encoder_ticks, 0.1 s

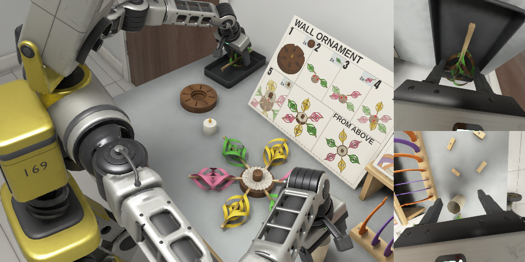R joints 90 93 -96 122 -110 77 -65, 373 -437 134, 28 -18 -94, -96 -14 -25, 84. L joints 81 23 -101 36 -96 54 -147, 686 293 45, 39 10 -91, -24 97 0, 63. Torso joints 383. Base. Camera -127 -742 974, 38 61 -70, 85 -53 0
3075,3104,958,3433,791,2922,1312,84,2970,2304,896,2457,955,2662,376,63,383,0,0,2048

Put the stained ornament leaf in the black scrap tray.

3075,3104,958,3433,791,2922,1312,84,2951,2288,898,2424,957,2645,362,58,383,0,0,2048
